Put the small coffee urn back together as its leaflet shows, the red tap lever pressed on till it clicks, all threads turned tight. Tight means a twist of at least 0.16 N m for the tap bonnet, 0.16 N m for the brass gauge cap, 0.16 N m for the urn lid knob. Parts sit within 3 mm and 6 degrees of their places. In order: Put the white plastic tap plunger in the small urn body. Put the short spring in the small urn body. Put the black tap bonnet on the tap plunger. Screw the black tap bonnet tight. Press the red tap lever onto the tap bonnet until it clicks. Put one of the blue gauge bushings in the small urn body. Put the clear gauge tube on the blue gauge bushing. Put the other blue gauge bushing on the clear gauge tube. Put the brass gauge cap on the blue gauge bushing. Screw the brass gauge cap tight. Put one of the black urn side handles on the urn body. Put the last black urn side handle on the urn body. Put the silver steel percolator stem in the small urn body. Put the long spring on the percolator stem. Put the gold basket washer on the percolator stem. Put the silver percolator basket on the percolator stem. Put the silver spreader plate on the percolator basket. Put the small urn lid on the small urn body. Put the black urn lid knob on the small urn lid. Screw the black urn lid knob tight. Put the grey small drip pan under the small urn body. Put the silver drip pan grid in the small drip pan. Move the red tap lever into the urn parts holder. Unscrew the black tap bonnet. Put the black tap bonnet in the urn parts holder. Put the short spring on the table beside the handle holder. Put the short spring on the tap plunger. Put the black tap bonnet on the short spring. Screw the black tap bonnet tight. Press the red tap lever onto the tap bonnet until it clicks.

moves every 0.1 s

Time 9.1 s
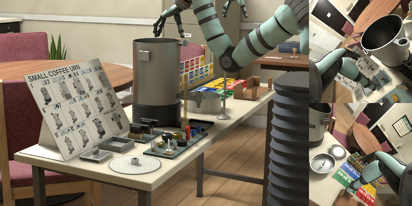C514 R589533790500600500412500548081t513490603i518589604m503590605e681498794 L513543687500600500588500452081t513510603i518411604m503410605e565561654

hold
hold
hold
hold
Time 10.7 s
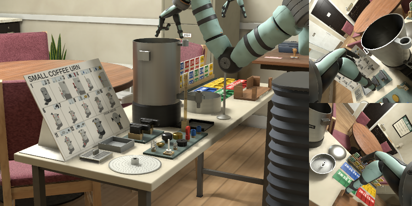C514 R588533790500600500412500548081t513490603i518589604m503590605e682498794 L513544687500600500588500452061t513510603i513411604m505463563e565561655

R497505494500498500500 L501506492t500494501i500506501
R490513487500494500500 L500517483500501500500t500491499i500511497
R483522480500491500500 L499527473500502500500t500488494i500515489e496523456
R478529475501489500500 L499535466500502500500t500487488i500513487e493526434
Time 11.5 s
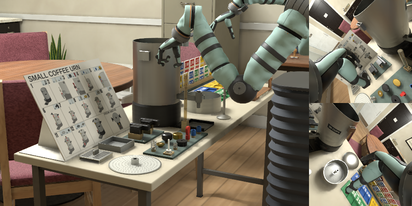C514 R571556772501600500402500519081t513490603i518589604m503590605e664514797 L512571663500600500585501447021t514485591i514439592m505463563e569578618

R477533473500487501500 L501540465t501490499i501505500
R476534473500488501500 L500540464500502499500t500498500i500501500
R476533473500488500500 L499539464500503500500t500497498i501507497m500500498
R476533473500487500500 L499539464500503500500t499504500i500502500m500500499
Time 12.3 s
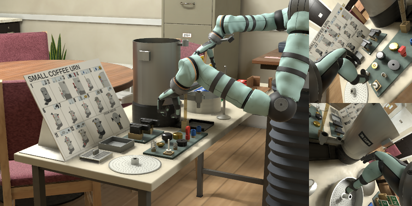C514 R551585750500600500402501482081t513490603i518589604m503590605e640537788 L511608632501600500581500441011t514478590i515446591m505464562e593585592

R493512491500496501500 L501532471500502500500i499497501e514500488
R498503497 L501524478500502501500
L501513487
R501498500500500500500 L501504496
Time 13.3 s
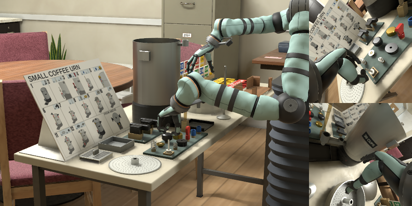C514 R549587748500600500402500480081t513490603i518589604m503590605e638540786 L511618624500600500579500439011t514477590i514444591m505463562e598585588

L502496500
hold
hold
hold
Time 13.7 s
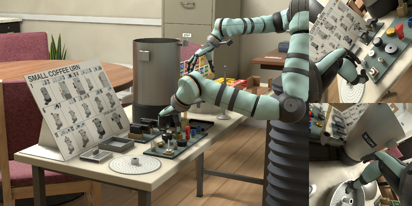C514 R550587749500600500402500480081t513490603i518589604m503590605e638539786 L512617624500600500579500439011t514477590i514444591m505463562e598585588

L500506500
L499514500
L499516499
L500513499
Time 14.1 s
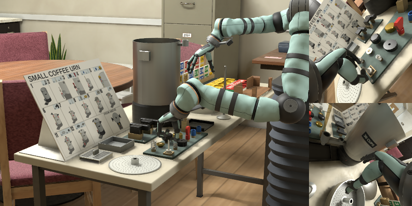C514 R550587749500600500402500480081t513490603i518589604m503590605e638539786 L511623624500600500579500439011t514477590i514444591m505463562e598586589

L501507500
L501501500500500500500
hold
Lt500497500i500502500
Lt501495500i501505500
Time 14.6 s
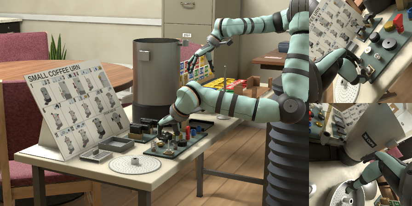C514 R550587749500600500402500480081t513490603i518589604m503590605e638539786 L511625624500600500579500439011t514477590i514444591m505463562e598586589

hold
Li500505500
Li500505500
Lt500499500
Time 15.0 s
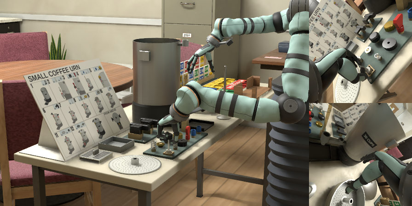C514 R550587749500600500402500480081t513490603i518589604m503590605e638539786 L511625624500600500579500439003t515472590i515450592m505463562e598586589

Lt500498500i501505500
Lt500497500i501505500
Lt500496500i501505500
Lt500501500i500501500
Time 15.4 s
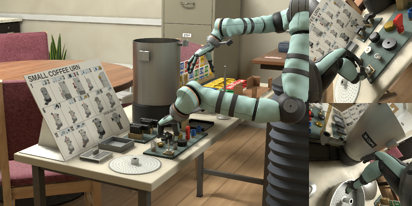C514 R550587749500600500402500480081t513490603i518589604m503590605e638539786 L511625624500600500579500439000t515471591i516455592m506463562e598586589

Lt500499498i500502498m500500499
Lt500496497i500504497m500500497
hold
Lm500500497
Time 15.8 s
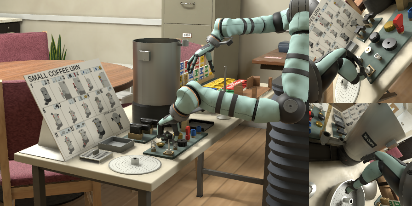C514 R550587749500600500402500480081t513490603i518589604m503590605e638539786 L511625624500600500579500439000t515470590i516456591m506463560e598586589

Lt501496499m500500497
hold
Lm500500497
L501496500
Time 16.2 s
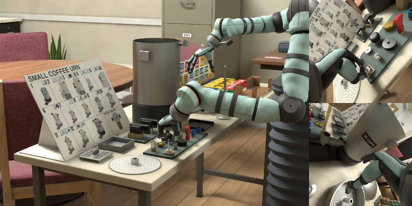C514 R550587749500600500402500480081t513490603i518589604m503590605e638539786 L511625624500600500579500439000t515470590i516456591m506463557e598586589

L502485501
L505473505t500496498i501504498m500500498
L515470518e504502504
L526472530e510506512
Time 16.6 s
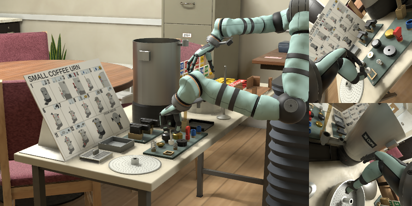C514 R549587749500600500402500480081t513490603i518589604m503590605e638539786 L514616627500600500579500439000t515470590i516456591m506463555e599586589

L531474536m500499498e511507515
L532475539e509507517
L531476539e507507519
L531477538e506507523
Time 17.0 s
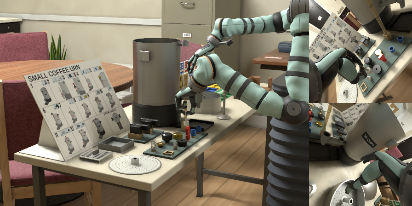C514 R550587749500600500402500480081t513490603i518589604m503590605e638539786 L527605644500600500579500439000t515470590i516456591m506462553e604589596

L530477539e500504518
R501498499 L529477542e491501514
L525478544e483499514
L521480547e476498519
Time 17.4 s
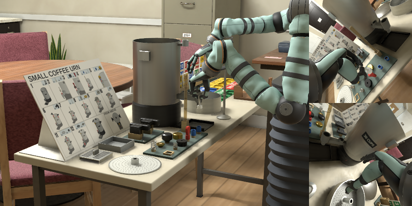C514 R550587749500600500402500480081t513490603i518589604m503590605e638539786 L539595662500600500580500439000t515470590i516456591m506462553e601590603

L516482549e473497526
L512484550e468494528
L507486552e463490529
L502488552e463486531
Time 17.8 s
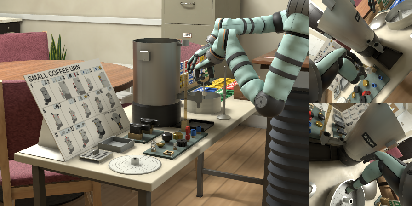C514 R550587749500600500402500480081t513490603i518589604m503590605e638539786 L545589685500600499580500439000t515470590i516456591m506462553e587587615

L498490552e465483532
L496493550e465479529
L496502536e475484518
L497509521e489492507
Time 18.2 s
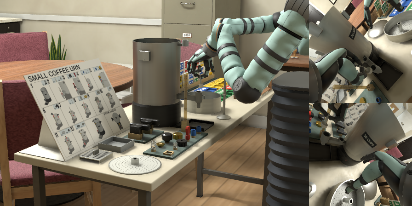C514 R550587749500600500402500480081t513490603i518589604m503590605e638539786 L543587705500600499580499439000t515470590i516456591m506462553e574580628

L499507509
hold
Lt501497499
L500498498501500500500t501498500i500502499m500500501
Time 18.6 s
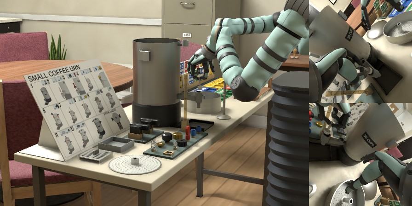C514 R550587749500600500402500480081t513490603i518589604m503590605e638539786 L543590708500600500579500439000t515470590i516456591m506462553e573579628

L500499499501500501500m500501502
L501501498502500504500m500501503
L501503497503500507500m500501503
L500504497502500506500
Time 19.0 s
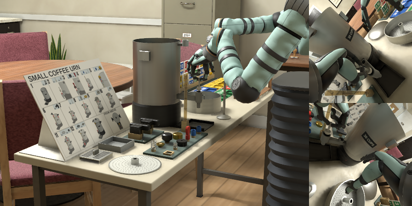C514 R550587749500600500402500480081t513490603i518589604m503590605e638539786 L543590708494600503579506439000t515470590i516456592m506463555e574580625

L501506498501500503500
L501508499
L500510499
L500513499
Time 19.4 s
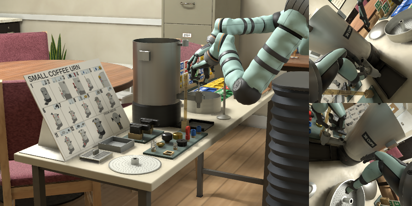C514 R550587749500600500402500480081t513490603i518589604m503590605e638539786 L542595707492600503579509439000t515470590i516456592m506464556e574580623

L501514499
L501508499
hold
hold
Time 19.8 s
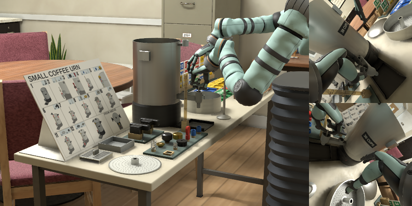C514 R550587749500600500402500480081t513490603i518589604m503590605e638539786 L542599707492600503579509439000t515470590i516455592m506464556e574581621

Lt500498499i500502499
Lt500499500i500501500
Lt500501500i500499500
Lt500502500i500499500
Lt500502500i500498500
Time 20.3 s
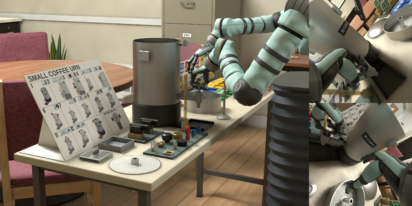C514 R550587749500600500402500480081t513490603i518589604m503590605e638539786 L542599707492600503579509439000t515471591i516454592m506464556e574581621

Lt500503500i500497500
Lt500506500i499493499m500500501
Li499491500m500500503
Lt500503500i499493500m500500504
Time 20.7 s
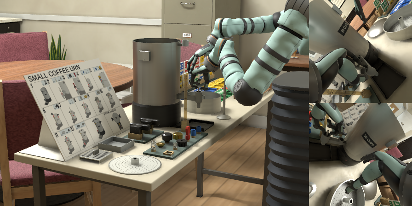C514 R550587749500600500402500480081t513490603i518589604m503590605e638539786 L542599707492600503579509439008t515476591i515448591m506464557e574581621

Lm500500504
L501497499
L501490499m500500502
L501483499
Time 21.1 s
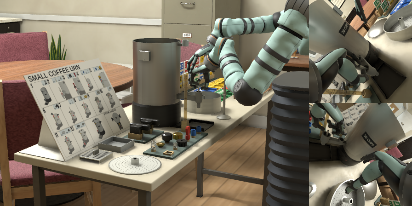C514 R550587749500600500402500480081t513490603i518589604m503590605e638539786 L542597707492600503579509439010t515477591i515444592m506464561e574581622

L501481500
L500483500e495497506
L500489499
hold
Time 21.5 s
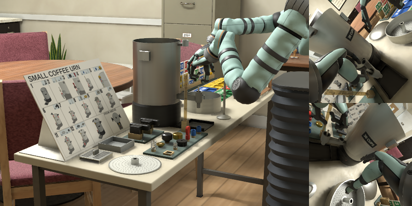C514 R550587749500600500402500480081t513490603i518589604m503590605e638539786 L542591707492600503579509439010t515477591i515444592m506464562e573580624

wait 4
L501499499
hold
hold
hold
Lt500502504i499496505m499500504
Lt500511511i500486512m499496519
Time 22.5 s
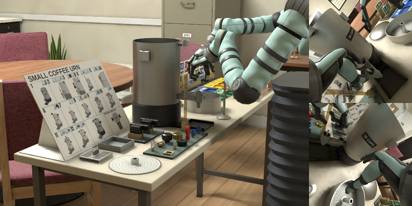C514 R550587749500600500402500480081t513490603i518589604m503590605e638539786 L542591707492600503579509439011t515477591i514443593m505464563e573580624

Lt501522514i501474513m499476537
Lt499527509i505473507m499456537
Lt499523502i505482500m499455523
Lt498514499i505492499m502466507
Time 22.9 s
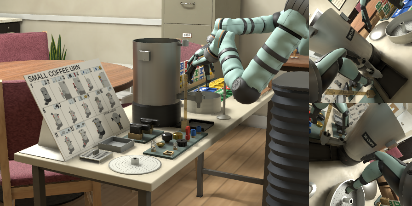C514 R550587749500600500402500480081t513490603i518589604m503590605e638539786 L542591707492600503579509439071t514504605i518413605m504427605e573580624

hold
hold
hold
hold
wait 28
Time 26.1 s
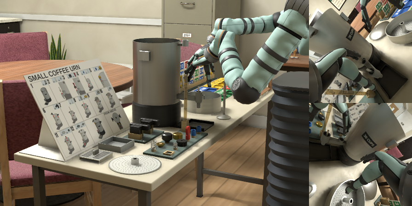C514 R550587749500600500402500480081t513490603i518589604m503590605e638539786 L542591707492600503579509439081t513511603i520411604m505411605e573580624

L505502485t500490501i500509501m500506500
L509505471499500498500t500484501i500514501m500511500
L510509459499500497500t499485501i500514501m500512500
L508512450499500497500t499488500i500512500m500512500
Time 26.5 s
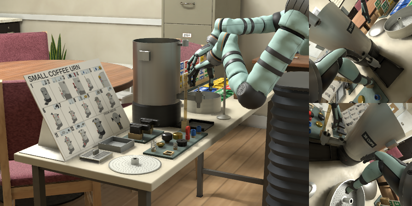C514 R550587749500600500402500480081t513490603i518589604m503590605e638539786 L545594696494600503579506439063t513497605i520424605m505420605e577583614

L503515447499500497500t500488500i500512500m500512500e510498446
L496516447499500497500t500487500i500511500m500512500e507491444
L489518449t500490500m500512500e506486446
L483519452499500498500t500497500i500506500m500505500
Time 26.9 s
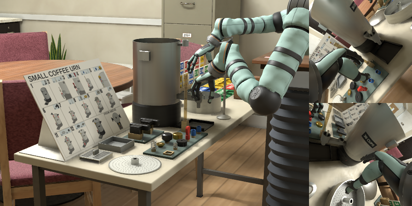C514 R550587749500600500402500480081t513490603i518589604m503590605e638539786 L544601673497600502579503439036t513484605i520437606m505435605e581580589

L477519455t500497500m500505500
L473520457499500499500m500501500
L472520458t501493499i500504499m500504499
L471519459t500499500i500501500m500501500
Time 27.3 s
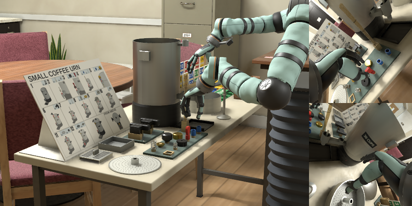C514 R550587749500600500402500480081t513490603i518589604m503590605e638539786 L532611654500600501579501439028t513480605i520441605m505439605e583570572

L471519459m500502500
L472518461500500500500i500498500
L478515468i500499500
L484510477
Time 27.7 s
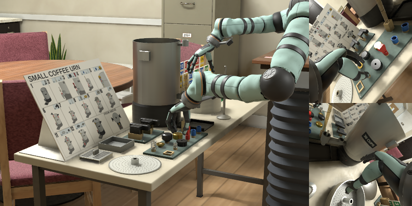C514 R550587749500600500402500480081t513490603i518589604m503590605e638539786 L520619637500600501579501439027t513481605i520441605m505441605e582563564

L492504488500499500500
L499500496
hold
hold
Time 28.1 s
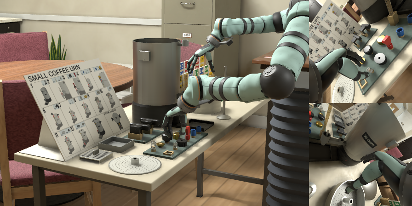C514 R550587749500600500402500480081t513490603i518589604m503590605e638539786 L517621634500600501579500439028t513481605i520440605m505441605e582562564

hold
hold
L501498501
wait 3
L502506501499500500500
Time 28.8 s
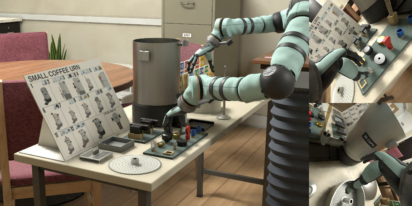C514 R550587749500600500402500480081t513490603i518589604m503590605e638539786 L518621634500600501580500439028t513481605i520440605m505441605e582562564

L502513502
L501514501499501501500
L501512500
L501506500500500500500
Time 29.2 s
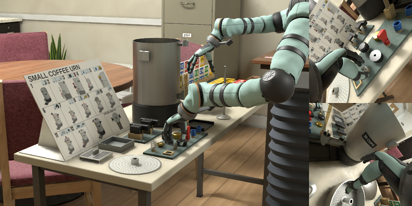C514 R550587749500600500402500480081t513490603i518589604m503590605e638539786 L518627635500600500579500439028t513481605i520440605m505441605e582565566

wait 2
Lt500497500i500503500m500502500
Lt500494500i500505500m500505500
Li500505500
Lt500495500i500505500m500505500
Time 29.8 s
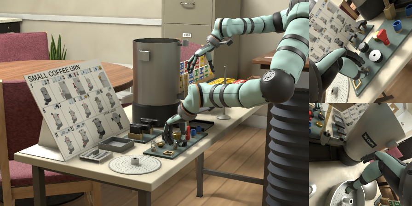C514 R550587749500600500402500480081t513490603i518589604m503590605e638539786 L518627635500600500579500439019t513476605i520444605m505445605e582565566

Lt500495500i500505500m500505500
Lt500495500i500505500m500505500
Lt500495500i500506500m500505500
Lt500500499i500506500m500503500
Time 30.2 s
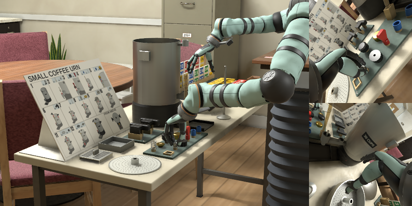C514 R550587749500600500402500480081t513490603i518589604m503590605e638539786 L518627635500600500579500439010t513472605i520450606m505449606e582565566

Li500506500m500500499
Lt500496499i500501499m500502499
Lt500491498i499501499m500503499
hold
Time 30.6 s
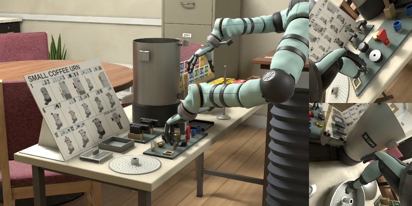C514 R550587749500600500402500480081t513490603i518589604m503590605e638539786 L518627635500600500579500439008t513472605i520453605m505450605e582565566

hold
Lt500494498i499502499
Lt501494499m500504498
hold
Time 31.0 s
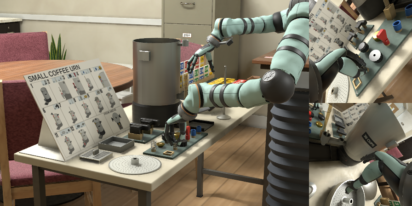C514 R550587749500600500402500480081t513490603i518589604m503590605e638539786 L518627635500600500579500439008t513471604i520452605m505450606e582565566

hold
L502485502
L505472505
L514469518
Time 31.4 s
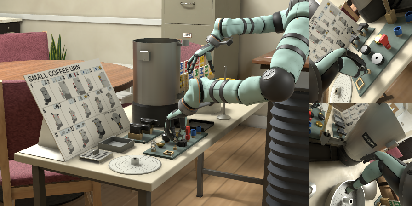C514 R549587749500600500402500480081t513490603i518589604m503590605e638539786 L518621636500600500579500439008t513471605i520452605m505450605e582563565

L522471531t499493498i500503499
L526473537t499492498
L528475539
L528475540m500504498
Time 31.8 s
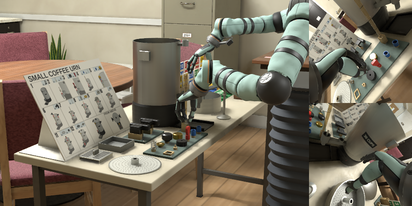C514 R550587749500600500402500480081t513490603i518589604m503590605e638539786 L529610651500600500579500439007t513471605i520452605m505450605e581568570

L527475540i499503499m500505498
L525475541
L523476543
L520477545
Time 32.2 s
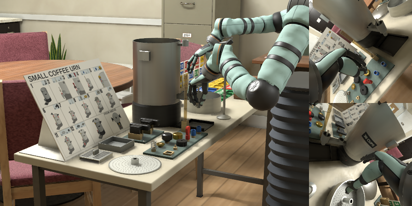C514 R550587749500600500402500480081t513490603i518589604m503590605e638539786 L540599670500600500579500439007t513471605i520452605m506450605e576575586

L516477546
L511478548
L506480549
L502481549
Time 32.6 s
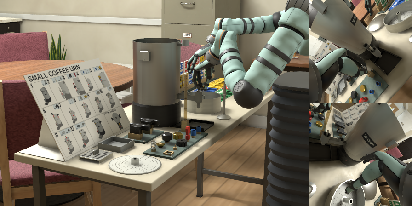C514 R550587749500600500402500480081t513490603i518589604m503590605e638539786 L545591691500600499579499439007t513471605i520452605m506450605e571579610

L499484546
L498495534
L498506521
L498506508
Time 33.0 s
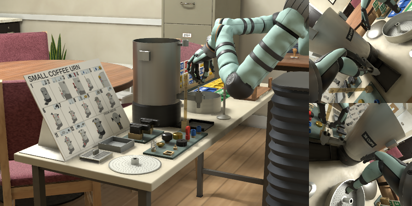C514 R550587749500600500402500480081t513490603i518589604m503590605e638539786 L544589708500600499579499439007t513471605i520452605m506450605e569576626

Lt501492497
hold
hold
hold
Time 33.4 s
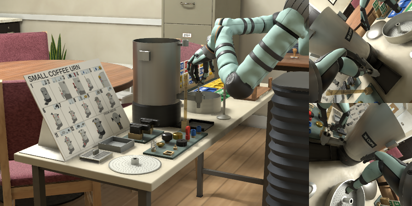C514 R550587749500600500402500480081t513490603i518589604m503590605e638539786 L544589708500600500579500439007t513471605i520452605m506450605e568576626

hold
hold
L500499498
hold
hold
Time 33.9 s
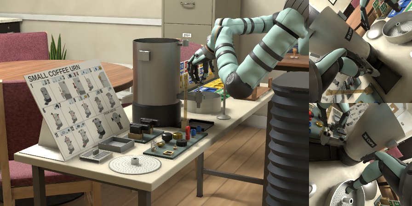C514 R550587749500600500402500480081t513490603i518589604m503590605e638539786 L544589708500600500579500439007t513471604i520452605m506450605e568576626

hold
L501501499502500498500
L501504498504500496500
L500506498
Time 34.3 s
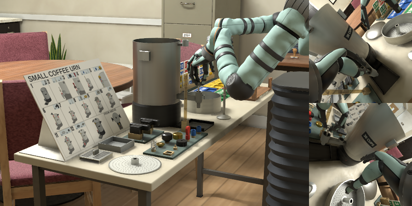C514 R550587749500600500402500480081t513490603i518589604m503590605e638539786 L544591707504600503579499439007t513471604i520452605m506450605e569577624

L500508499
L501513499
L501517499
L500510499
